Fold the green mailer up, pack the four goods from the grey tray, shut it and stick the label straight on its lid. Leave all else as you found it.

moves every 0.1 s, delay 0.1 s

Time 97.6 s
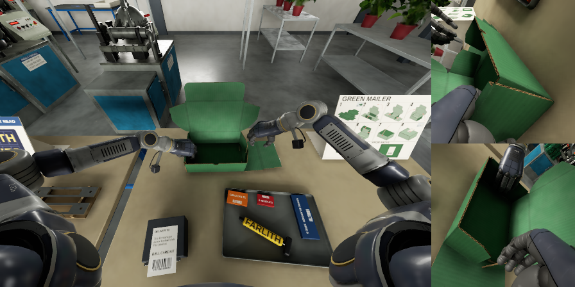C550 R552618348504599515404499527037t515521624i521573625m504572625r488573622l472575610e618583274 L471643350504593536400504499004t517466623i523448624m504447625r488446621l472447610e389569285 E500550

R542490476498519512500e508517446 L498503500501500499500
R543494475498519512500e502517446 L496503500501500493500t501473489m501507496
R544500476499519512500e495521446 L495503500501500487500
R541518479502515512500e484530448 L494503500501499485500i496515494l502503499
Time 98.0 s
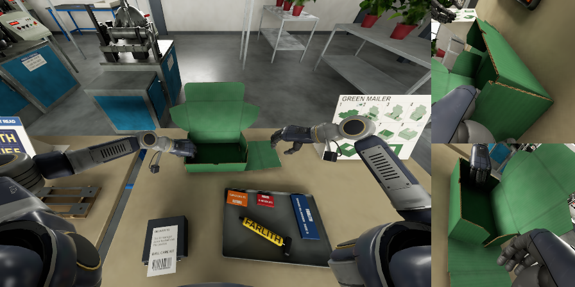C550 R571614338489598514418483555037t515521624i521572625m504572625r488573622l472575610e622590249 L470643351508593537400509499004t517466623i523448624m504447625r488446621l472446610e389572283 E500550

R534533483505511510500e475535456 L494504500500499484500
R520526491504506505500 L494504500500500484500
R507509497 L495503501501500483500t503474489i503517492
R500501500 L495503501501499483500
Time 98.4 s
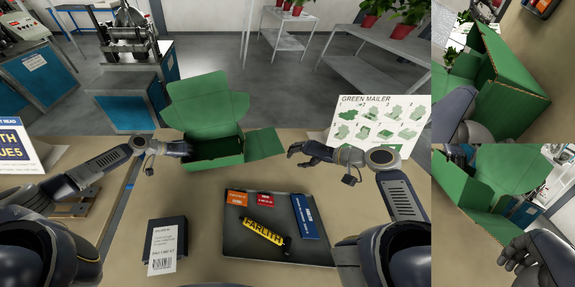C550 R585624332478595522432469567037t515521624i521572625m504572625r488573622l472575610e614603231 L469643351528589536405530499004t515466623i517447625m504447625r488446621l472447610e389589272 E500550

L495503500501499485500e511527485
R499500499500500500500 L497503500500499490500
Lr500501500l500502499
hold
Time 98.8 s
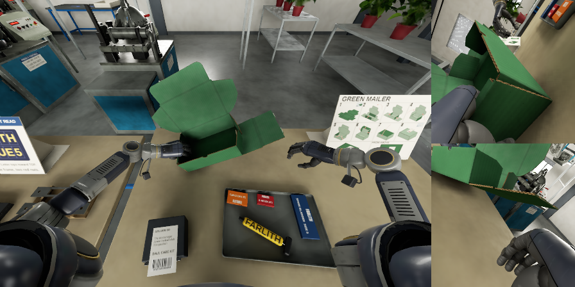C550 R585624331478595522432469567037t515521624i521572625m504572625r488573622l472575610e614603231 L468643351545581537413549498003t515465623i519447625m504447625r488446620l473447609e393600266 E500550

hold
Lt502475489i500518490
R500500500
hold
R500500500 L500503499
hold
Li498518492l499501500
hold
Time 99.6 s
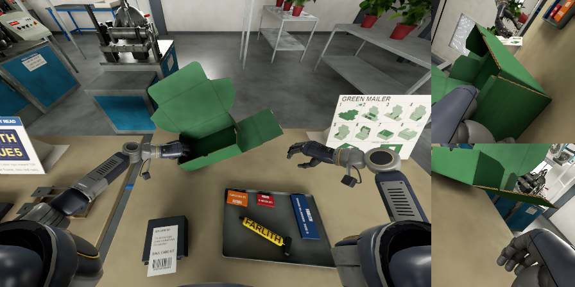C550 R585624332478595522432469567037t515521624i521572625m504572625r488573622l472575610e614603231 L468643351545581537413549498003t516465623i521447625m504447625r488446621l472447609e392600266 E500550

R499501502t500504500i500496500m500496500r500496500l500497500
R495508512503498504500t500505500i500495500m500495500r500495500l500496500
R491516522507495508500i500495500m500495500r500495500
R489520527509494510500t500504500i500496500m500496500r500496500l500496500 L500503499
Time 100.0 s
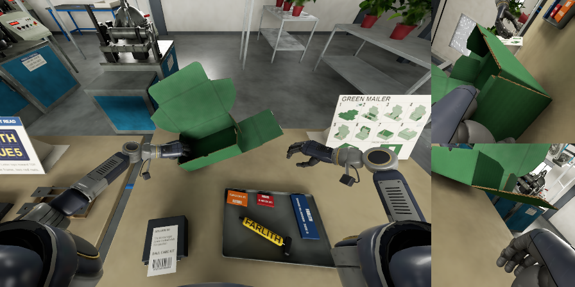C550 R584626334476594523432467565031t515524624i521569625m504569625r488570622l472572610e614604233 L468643351545581537413549498003t516465623i522447625m504447625r488446621l472447610e393600266 E500550

R488518527508494510500t500501500i500499500m500500499r500498500
R485510523508492510500t500499500i500502500m500502500r500501500l500499500
R482502519508490510500t500496500i500505500m500505500r500504500l500504500e496503526
R481496514507488510500t500495500i500505500m500505500r500506500l500506500
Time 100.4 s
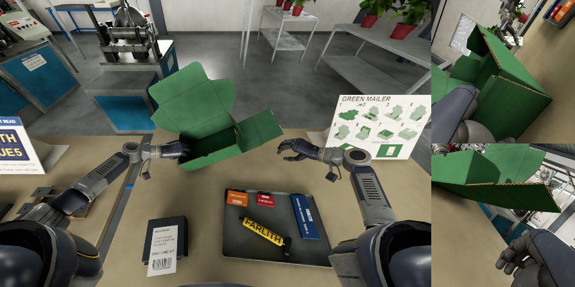C550 R578632346459586530432449553026t515526624i521567625m504567625r488567622l472569610e608611244 L468643351545581537413549498003t516465623i522447625m504447625r488446621l472447610e392600265 E500550

R481492512506487509500i500504500m500504500
R479491511506488509500
R480492510506489509500r500501500 L500503499501501501500t501476490l499502500
R488495506504493506500 L502503499501501507500
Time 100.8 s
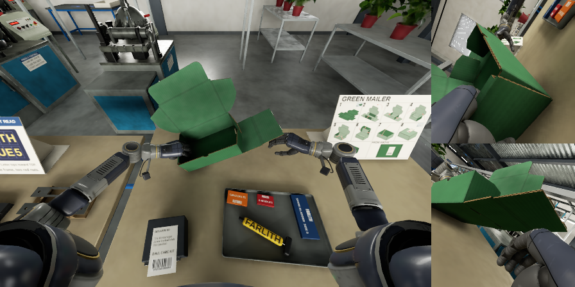C550 R569629352442576529432435535036t515522624i521572625m504573625r488573622l472575610e607610256 L468643351545581537413549498003t516465623i522447625m504447625r488446621l472447610e392600265 E500550

L504502499500500513500
L504503499500500515500
R500500499 L504503499500500516500e492467522
L504503498500500516500e494461526
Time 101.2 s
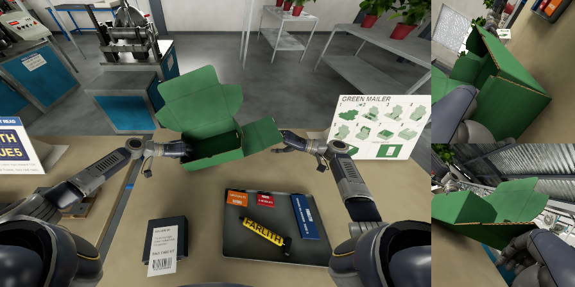C550 R566628353436572528434430528036t515521624i521572625m504573625r488573622l472575610e606610260 L469643351532587537406535498003t517465623i522447625m504447625r488446621l472447610e389592270 E500550

L504504498500501517500t499475490i498517492r500502499e499460528
L504504498500501517500m500505497l501501499e504459529
R499499499500499500500t500495500i500504500m500505500r500504500l500505500 L504504499500500517500i499518491e510456532
R493498499500497500500t500489500i500510500m500512500r500511500l500510500 L503503500500500516500i503522488m500504498e515455532
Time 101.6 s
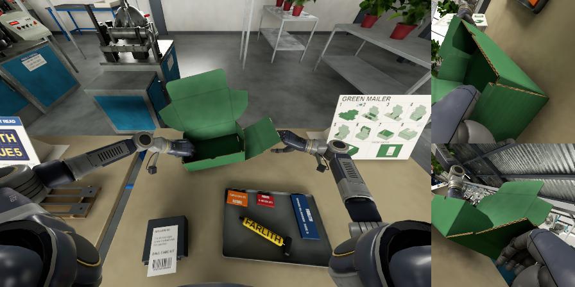C550 R566628353436572528434430528036t515521624i521573625m504572625r488573622l472575610e606610260 L470643351507593536400508498004t515467623i517448624m504448624r488448620l472449609e389569285 E500550

R487496499500495501500m500514500r500510500l500510499 L502503500499501515500t500474489i502520490m501503499
R483495498501494502500i500506500m500513500 L501504498499500510500t498473488i499517491
R482494498501494502500t500498500m501508500r500501500l500501500
R480495497501493502500t500492500i501518500m501514499r500508500l501505500e499496510 L499504498499499504500
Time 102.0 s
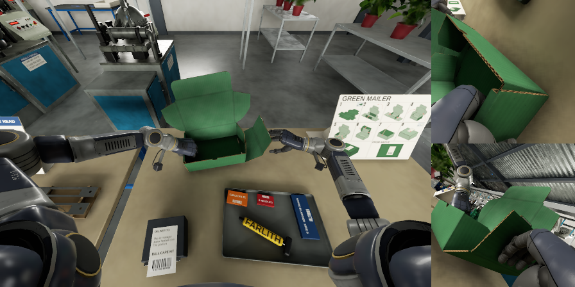C550 R562627353433571524434429524054t515511624i520576625m504584625r487583622l472585609e605610262 L470643351494593537400494499004t517467624i520448624m504449624r488448620l472449609e393559291 E500550

R479496497501491501500t500498500i501516501m501507500r500502500l501501500 Lt497473488i499516492
R479499499500491501500t500491500i502525499m500510500r500509500l500507498
R482499500500491501500i502517498m500501501l500506498
R483499501500491501500i501513498m499499500 Lt499474489i501519491
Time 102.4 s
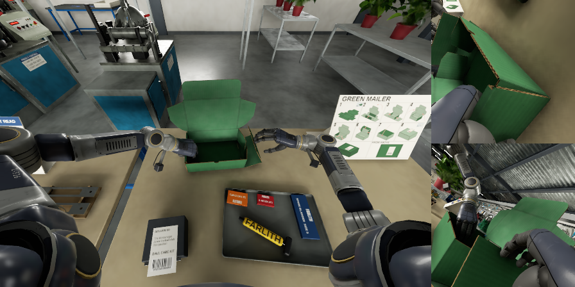C550 R554626352429569517433427516071t515506624i521590625m505595625r487588622l473589609e605609267 L470643351492593536400492498003t515467623i518448624m505448624r488448620l472449609e394558292 E500550

R484498501500492500500i500501500
R489499500500495500500i499493501
Ri499492501 Li500517492
Ri499494501
